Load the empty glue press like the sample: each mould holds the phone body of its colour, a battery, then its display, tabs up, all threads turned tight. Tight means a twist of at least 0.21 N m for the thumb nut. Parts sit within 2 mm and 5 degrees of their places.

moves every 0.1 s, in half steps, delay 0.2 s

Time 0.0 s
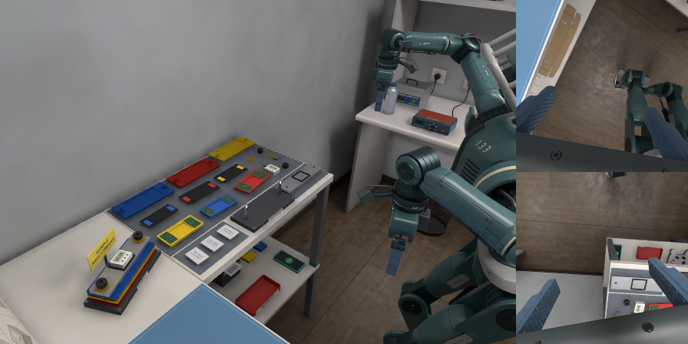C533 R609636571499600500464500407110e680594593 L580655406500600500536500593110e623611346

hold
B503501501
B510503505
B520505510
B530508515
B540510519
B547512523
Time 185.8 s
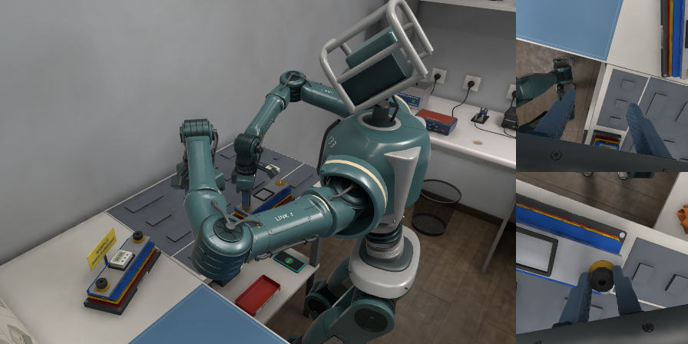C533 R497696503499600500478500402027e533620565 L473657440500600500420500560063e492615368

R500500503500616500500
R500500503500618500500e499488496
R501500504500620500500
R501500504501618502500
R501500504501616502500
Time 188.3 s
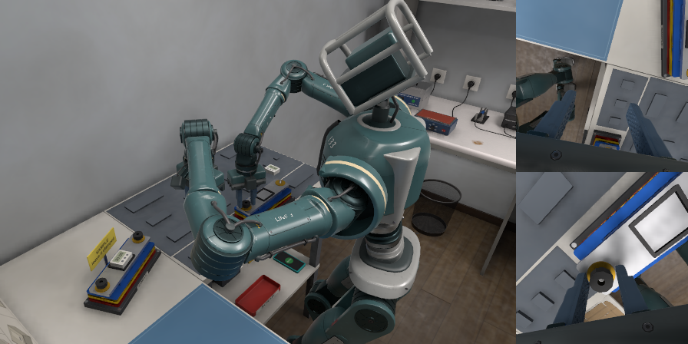C533 R496697503499600500587501549034e533611562 L473657440500600500420500560063e492615368

R502500499500382500500
R500500500500384500500
R500500500502382499500
R498500501502384499500
R500500500500382500500
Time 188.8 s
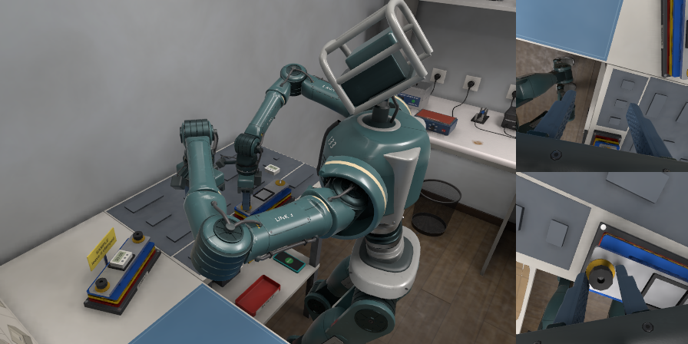C533 R497697503499600500493500600034e533614564 L473657440500600500420500560063e492616368

R500500500500384500500e501506504
R500500500502382499500
R499500498502382499500
R499500498500382500500
R500500500500384500500
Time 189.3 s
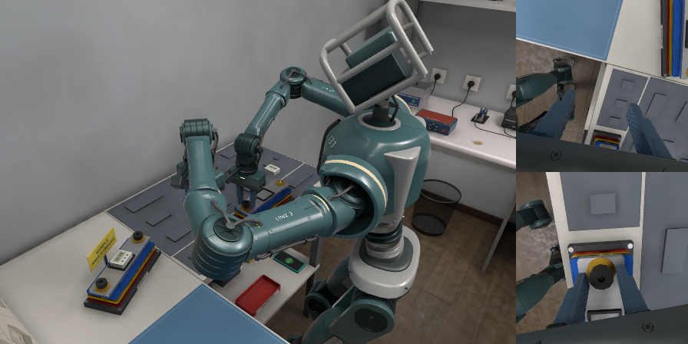C533 R496697503499600501407499538034e533617565 L473657440500600500420500560063e492615368

R501502502502384499500e500502500
R500500500502382499500
R500500500502380499500
R500500500500382497500
R500500500500382497500
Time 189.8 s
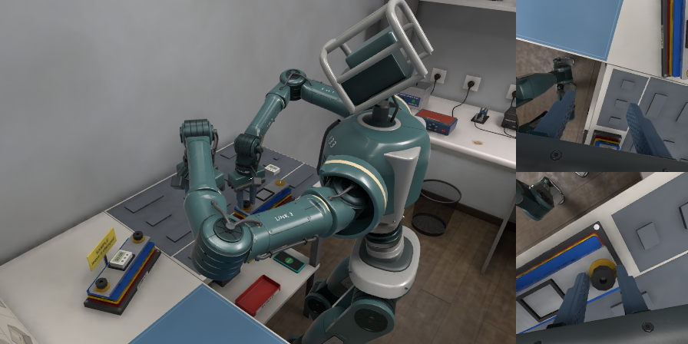C533 R496697503499600500426499433034e533618565 L473657440500600500420500560063e492615368

R500500500500384500500
R500500500500386500500e501500502
R500500500500396500500
R500500500500418500484
R500500500500482500500
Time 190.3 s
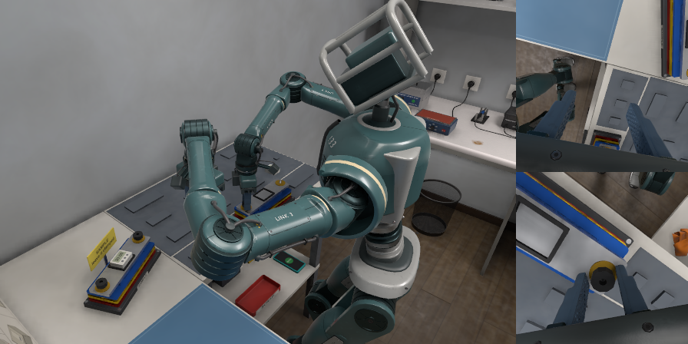C533 R496697503499600500528500404034e533620566 L473657440500600500420500560063e492615368

R500500500500552500500
R498500501500592500500
R498500501500608500500e498488494
R498500501500614500500
R498500501500616500500
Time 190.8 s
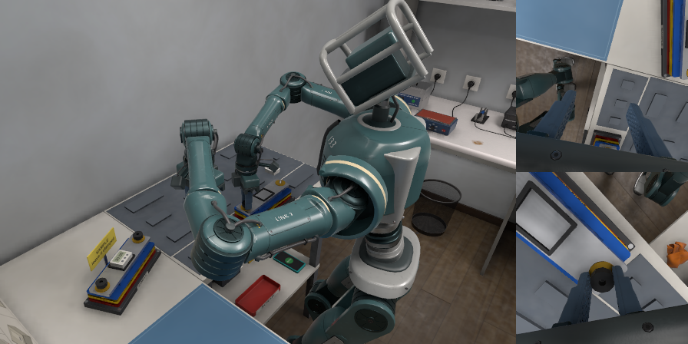C533 R497697503499600500523500403027e533621566 L473657440500600500420500560063e492615368

R500500503501614502500
R498500504501612502500
R498500504500614503500
R499500506500614503500e500488497
R499500506500614500500
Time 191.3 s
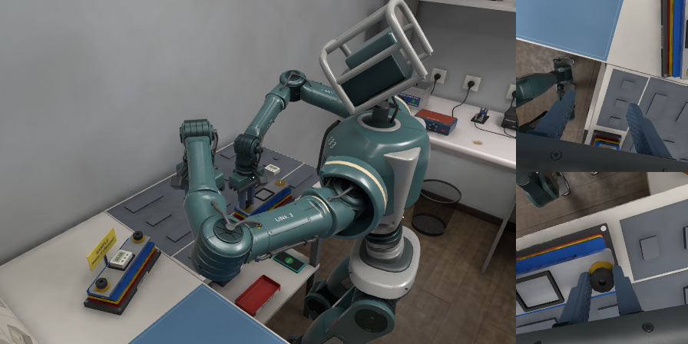C533 R497697503499600500425500433027e533619565 L473657440500600500420500560063e492615368

R501500504500612500500
R501500504501614502500
R502500506501614502500
R502500506500614500500e500488497
R504500505500614500500
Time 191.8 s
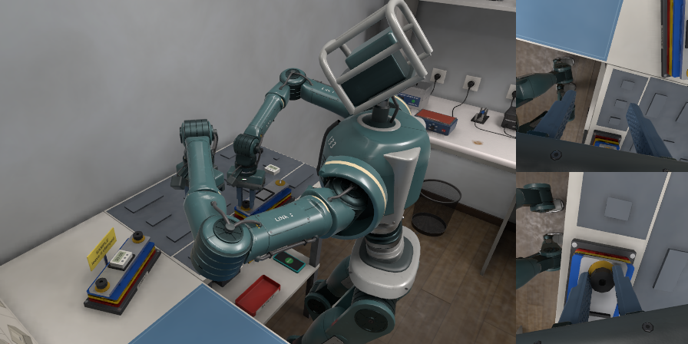C533 R496697503499600500406499534027e533617564 L473657440500600500420500560063e491615368

R504500505500616500500
R502500503500616500500
R498500501501614502500e498484491
R497500502500612500500
R498500504500604500500
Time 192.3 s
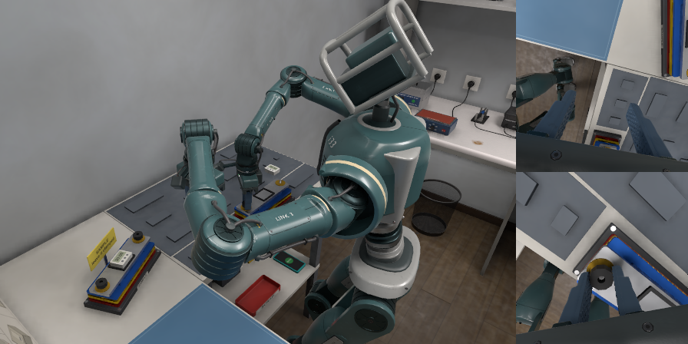C533 R497697503499600500486500599026e533615564 L473657440500600500420500560063e492615368

R500500503500586500500
R500500503500552500500
R500500503502520499500
hold
hold
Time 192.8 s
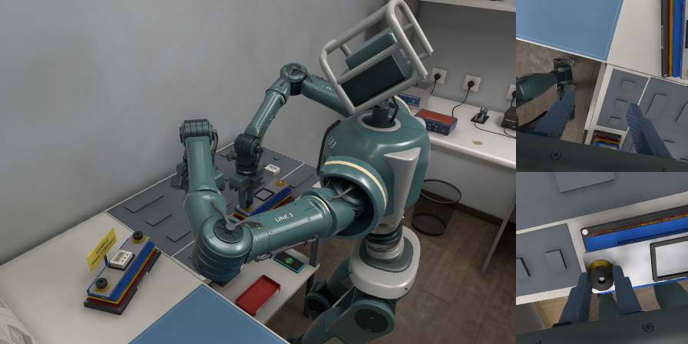C533 R496697503499600499563501578026e533613563 L473657440500600500420500560063e492615368

R500500503501518502500
R500500503501538502500e500490497
R501500502500550500500
R501500502500560500500
R501500502500564500490
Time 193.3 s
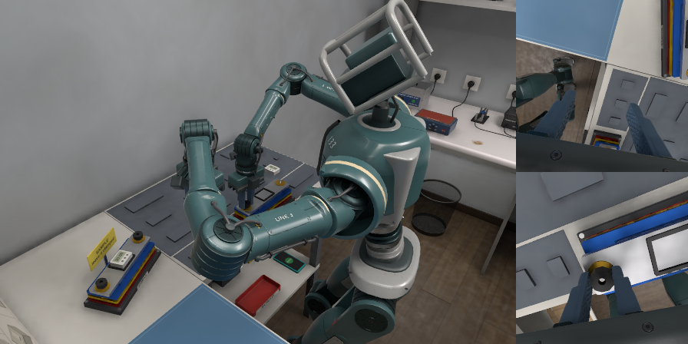C533 R496697503499600500571501570026e532612562 L473657440500600500420500560063e492615368

R501500502500564500500
R501500502500564500500e500486493
R503500500500562500500
R502500499500554500500
R502500499500546500500
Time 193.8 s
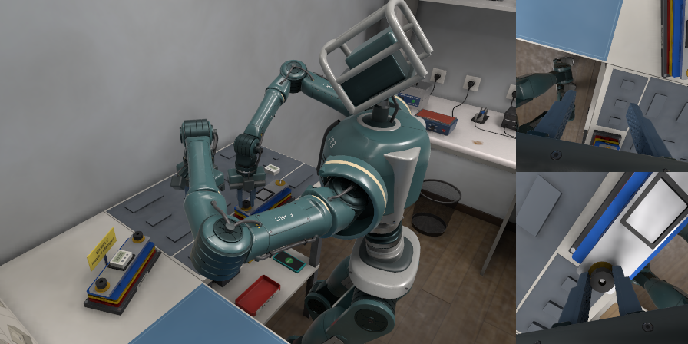C533 R496697503499600500599501516027e532609561 L473657440500600500420500560063e492615368

R501500502500528500500
hold
R501500502500506500500
hold
R501500502500504500512
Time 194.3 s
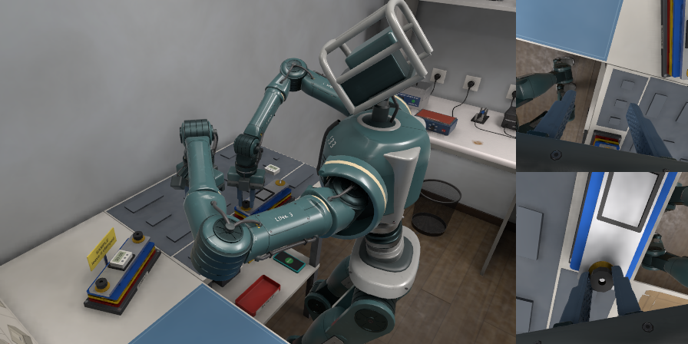C533 R496697503499600501599501485025e532608560 L473657440500600500420500560063e492615368

hold
hold
hold
hold
R499498498
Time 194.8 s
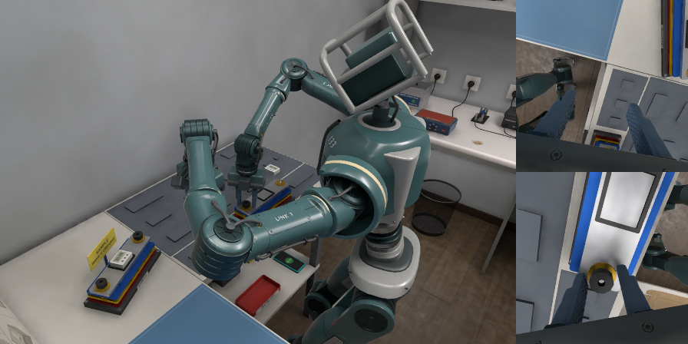C533 R497697503499600501599501483037e532608560 L473657440500600500420500560063e492615368

R500496503
R500482517
R503470535500498500500
R505474551499478498500
R505488561499456498500
R506496578500448500500
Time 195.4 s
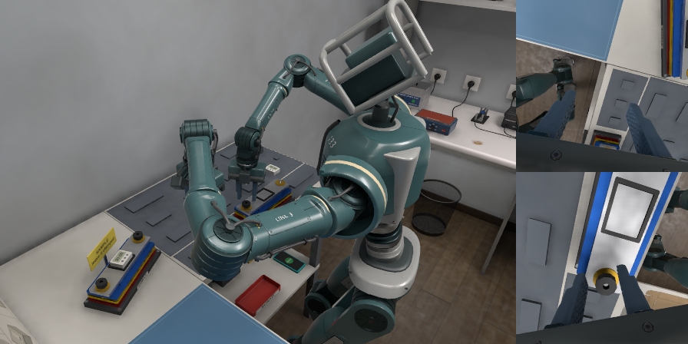C533 R497693509499600501599501486037e535606563 L473657440500600500420500560063e492615368

R510500597500448500500
R510500604500448500500
R509502606500446500500
R507502604502446499500e560508548
R507500604502446499500
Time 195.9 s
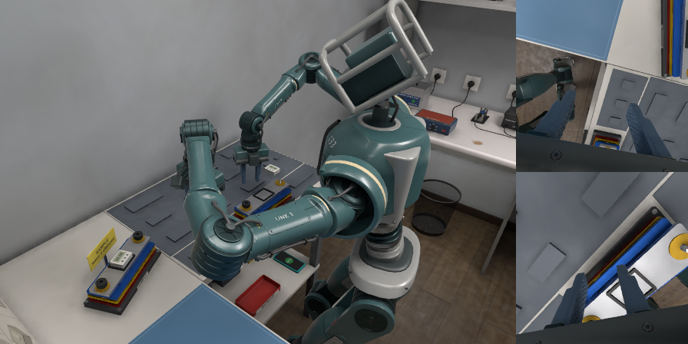C533 R499692533499600500594501534037e549608580 L473657440500600500420500560063e492615368

R508498601500446500500
R510500604500446500500
R509502603502448499500
R508500601502448499500
R507500604500446500500
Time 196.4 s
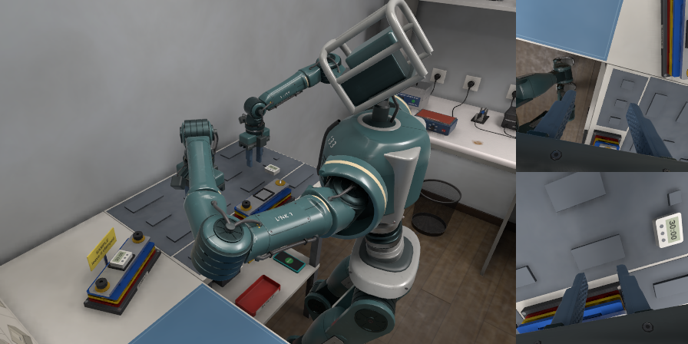C533 R501692562499600499565501576037e566612591 L473657440500600500420500560063e492615368

R507500604501446502500e535510514
R509500606503446500500e527508510
R507500604502446499500e520512507
R507500604500444500500e512514506
R508500601500444500500
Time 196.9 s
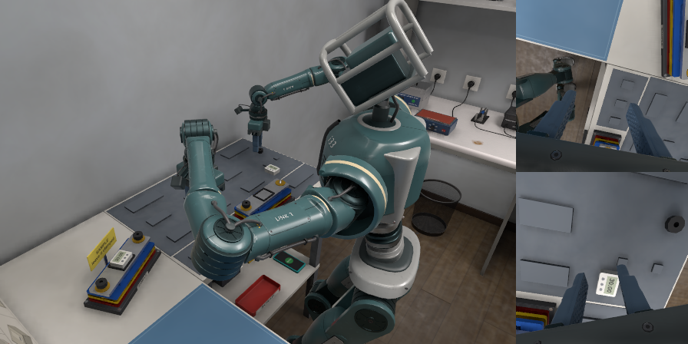C533 R503692591499600500521500598037e576616596 L473657440500600500420500560063e492615368

R508504588502442499500
R506514572502444499500
R504540559500464500500
R504564552
R503562530503498500500
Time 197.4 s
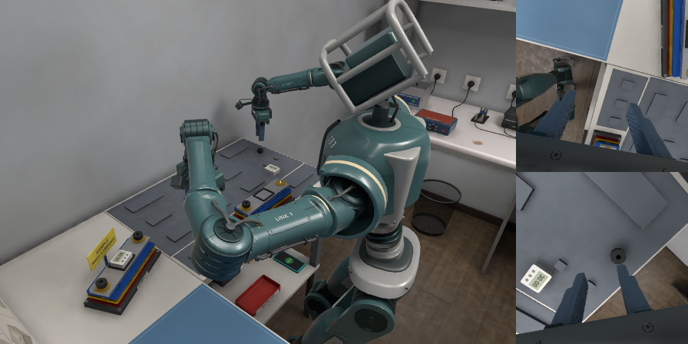C533 R505694615500600500470500596037e577620597 L473657440500600500420500560063e492615368

R500546510
R498522501
R500506500
hold
hold
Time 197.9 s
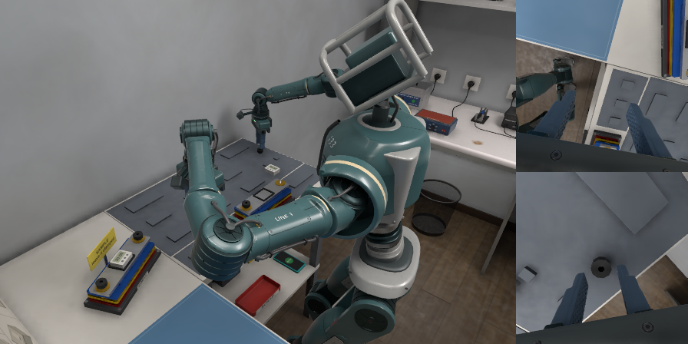C533 R506706621500600500468499595037e573627596 L473657440500600500420500560063e492615368

R500514500
R499530498498500501500
R499534498
R498526501
R500514500
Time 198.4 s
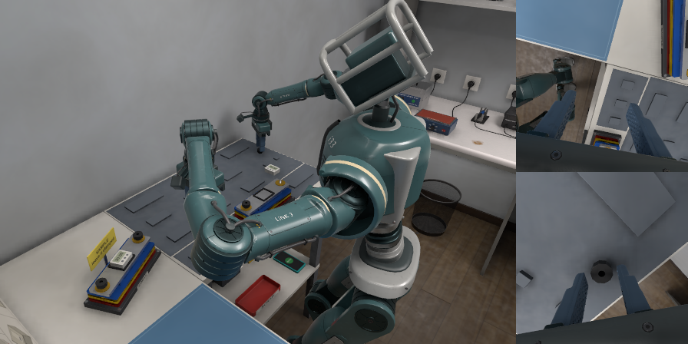C533 R506710621499600500468500595037e573629596 L473657440500600500420500560063e492615368

hold
hold
R500500500500500500481
hold
hold
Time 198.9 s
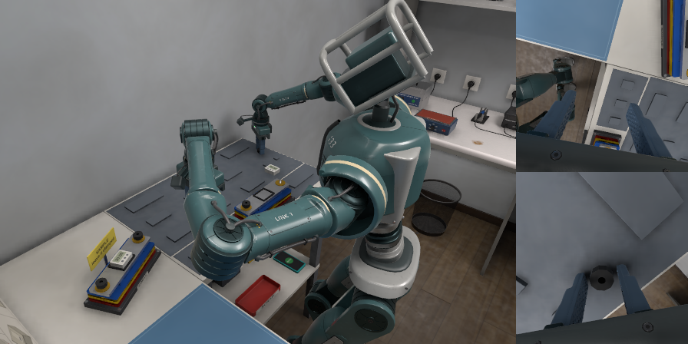C533 R506713621499600500468500595037e572631596 L473657440500600500420500560063e492615368

hold
hold
hold
R500500500500500500492
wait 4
R500472500
R500440497
R502416486e519454506
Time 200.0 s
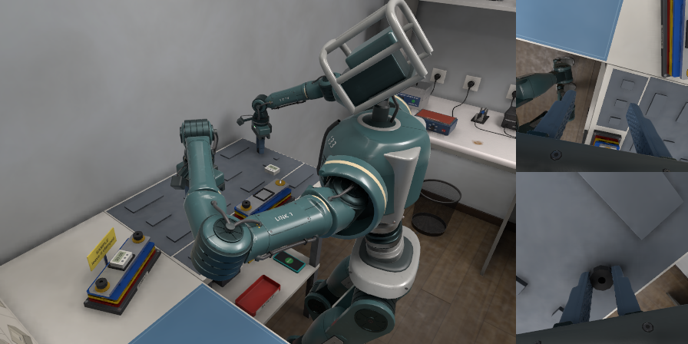C533 R506712621499600500468500595025e572631596 L473657440500600500420500560063e492615368

R505408474500496500500
R506426461499478498500
R510450453499458498500
R510474453500434500500
R509488451498418501500
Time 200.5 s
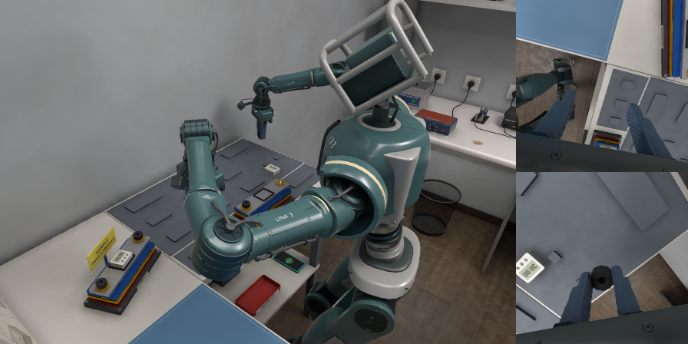C533 R507691614499600500457500590025e578620597 L473657440500600500420500560063e492615368

R510494443499412498500
R513498433499410498500
R515500426500410500500e514496502
R516500424498412501500e513490500
R516500421497410500500
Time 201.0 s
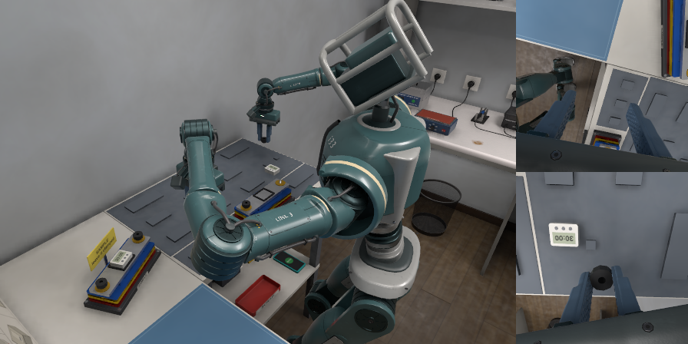C533 R510689598499600500405499532025e584619598 L473657440500600500420500560063e492615368

R516500421499412498500
R514500422500412500500
R514500422500410500500
R516500424499410498500e489494498
R517500422499410498500e482490496
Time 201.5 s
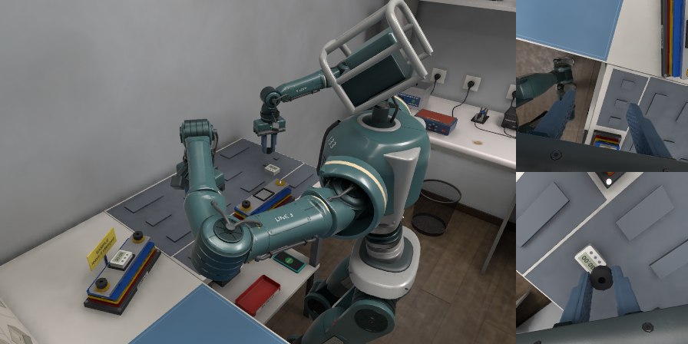C533 R515689576499600500414499449025e586618598 L473657440500600500420500560063e491616368

R514500422500412500500e479490495
R514500422498412501500
R514500422500410500500
R515500426500412500500
R512500439500412500500
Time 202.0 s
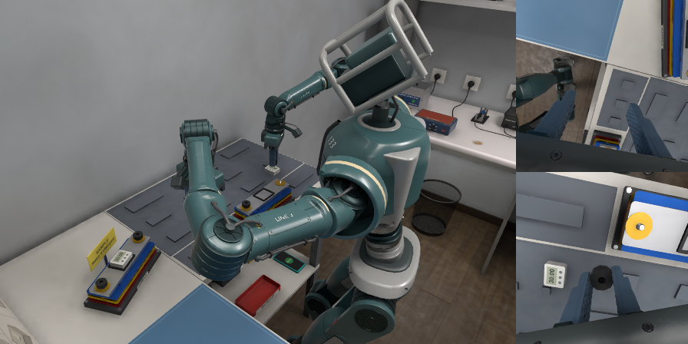C533 R519689554499600500483500401025e580617597 L473657440500600500420500560063e492615368

R510502453500418500500e469496488
R507512460499450498500e470496490
R506520468e473504490
R504514482e488502497
R501504494498500501500
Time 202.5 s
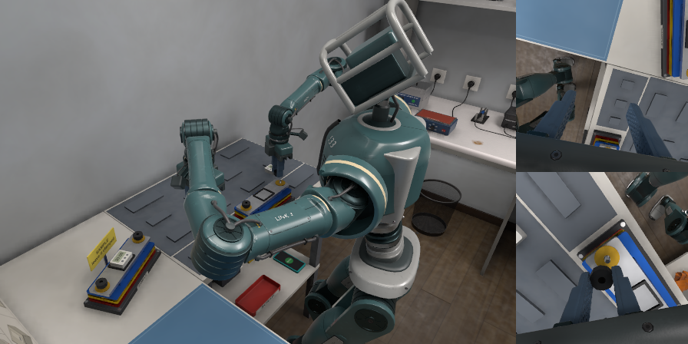C533 R522691540500600500546500411025e571616594 L473657440500600500420500560063e491615368

hold
hold
R509502506502480499500
R516506508502462499500
R512508506500470500500
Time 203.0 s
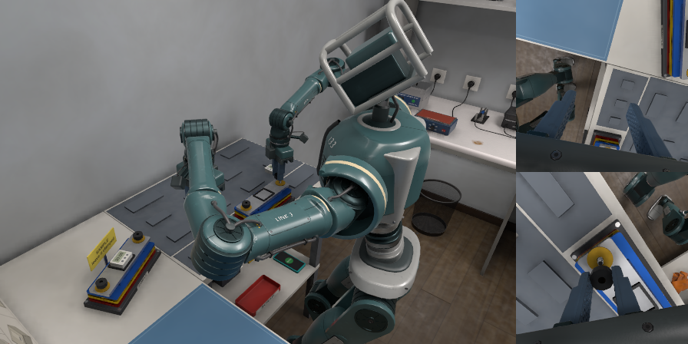C533 R522692538499600500548500412025e570616594 L473657440500600500420500560063e492615368

R504508502
R500510500
R500510500
R500510500
R500510500
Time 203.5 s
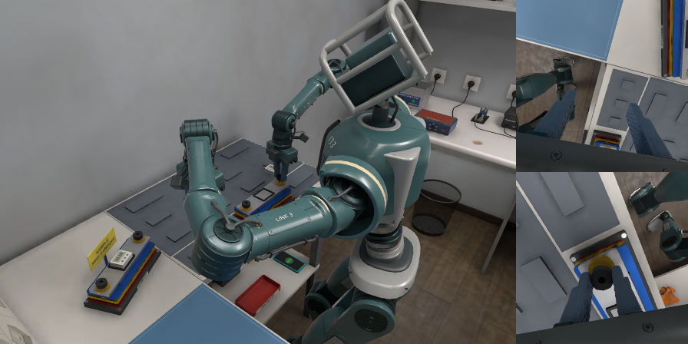C533 R524694539500600500563500422025e571618595 L473657440500600500420500560063e492615368

hold
hold
R500502500500536500500
R500502500500574500500
R500502500500594500500e500500500
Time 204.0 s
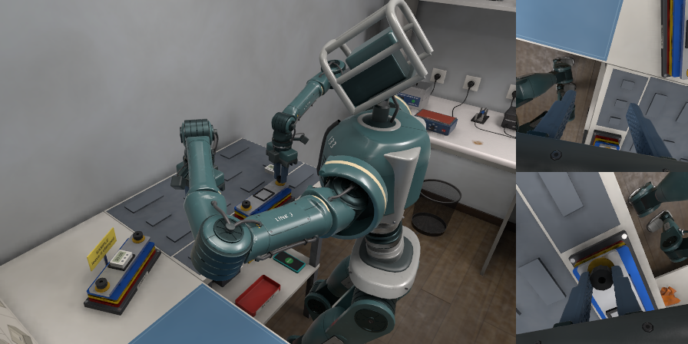C533 R524695539500600500560500420025e571619595 L473657440500600500420500560063e492615368

R500502500501606502500
R500502500501612502500 L500500500
R500502500500614500500e501500502
R500502500500612500500
R500502500500612500500
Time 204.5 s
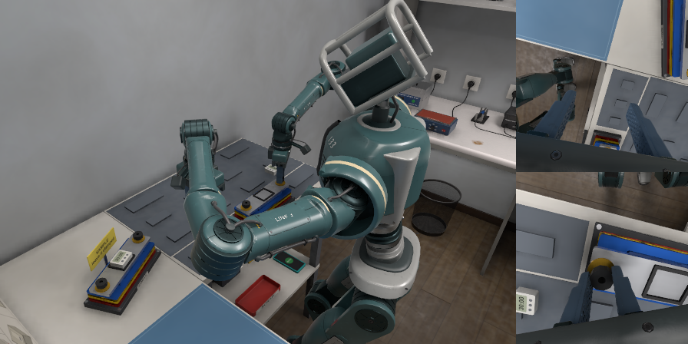C533 R524696539499600500470500405025e571620595 L473657440500600500420500560063e492616368

R500502500500612500500e501502502
R500502500500612500500
R500502500501612502500
R500502500501612502500e501502502
R499502498500614500500
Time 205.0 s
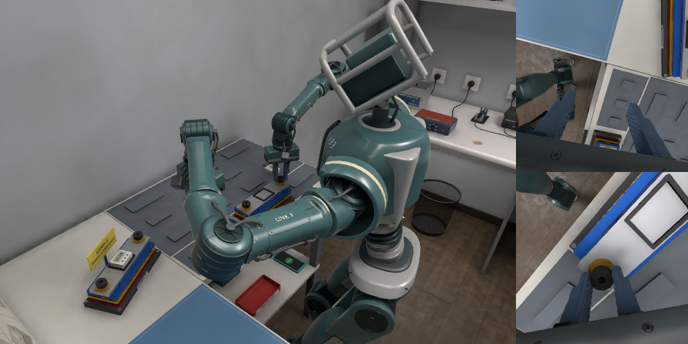C533 R524696539500600500405500470025e571620595 L473657440500600500420500560063e492616368

R499502498500612500500
R499502498500614503500e500502500
R499502498501612502500
R497502500500612500500
R497502500500610503500e504502502
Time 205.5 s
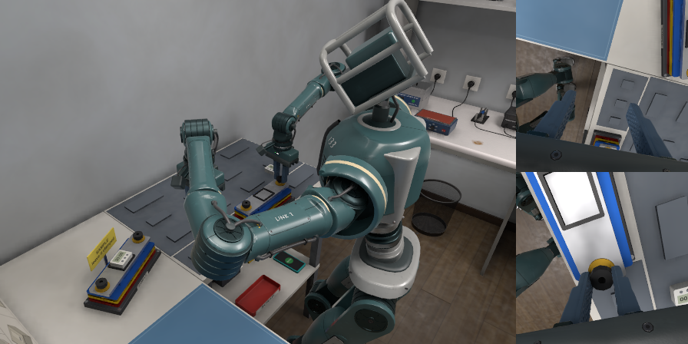C533 R525696539500600500436500577025e572621595 L473657440500600500420500560063e492615368

R497502500501612502500
R498502501500612500500
R498502501501610502500e501502502
R498502501501612502500
R498502501501614502500
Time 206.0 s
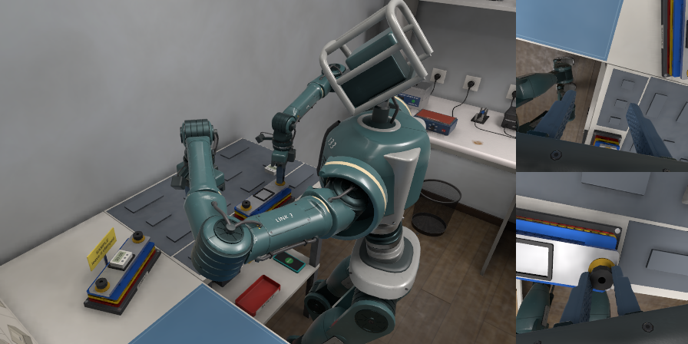C533 R525696539500600500535500594025e572622595 L473657440500600500420500560063e492616368

R498502501501612502500e501502502
R498502501501612502500
R498500501501610502500
R498500501501600502500e501500502
R498500501500578500510
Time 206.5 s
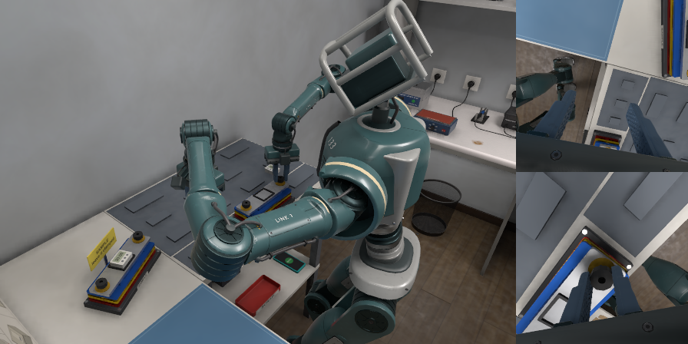C533 R525696539500600500599500514025e572623595 L473657440500600500420500560063e492616368

R498500501500512500500
R498500501501444502500
R500500500501404502500e500496500
R502500499500388500500
R500500500500384500500e500492500
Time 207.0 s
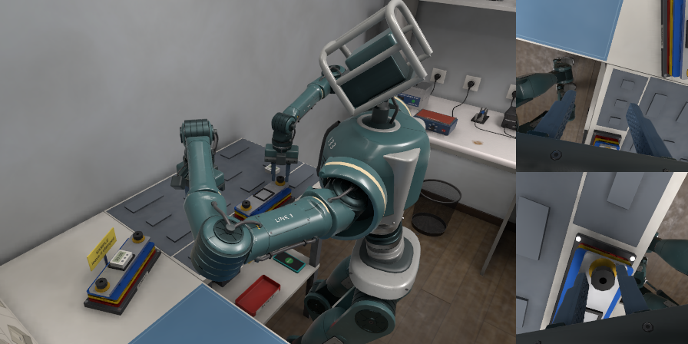C533 R524696539499600500600501502035e572623595 L473657440500600500420500560063e491616368

R500502500500384500500
R500500500502384499500
R500500500502382499500e497494500
R500500500500382500500
R500500500500384500500
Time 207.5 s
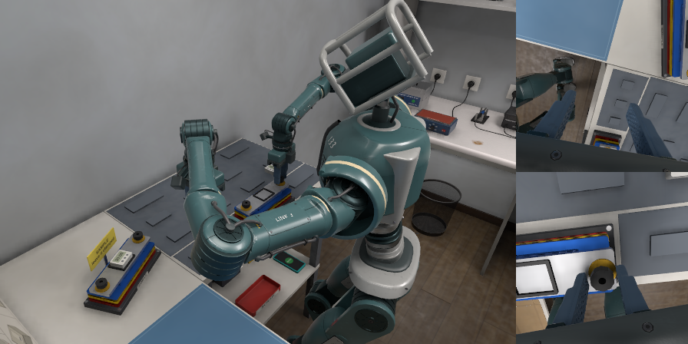C533 R524696539500600501543500590035e572622595 L473657440500600500420500560063e492616368

R501500502500382500500e503494500
R500500500500382500500
R500500500500382500500
R500500500500384500500e499496498
R500500500500382500500
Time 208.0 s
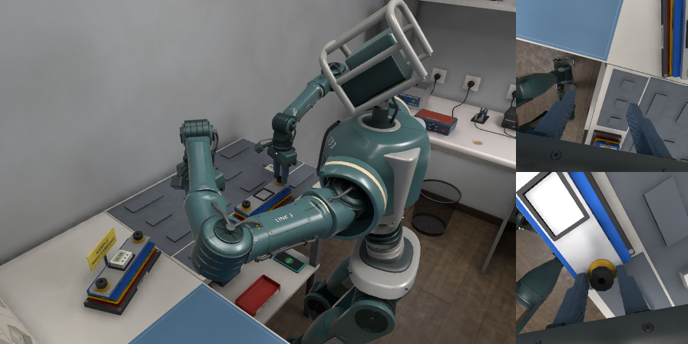C533 R524696539499600500446499584035e572621595 L473657440500600500420500560063e492616368

R500500500502382499500
R500500500502382499500e496494498
R500500500499382498500
R500500500499384498500
R500500500500384500500e499496498
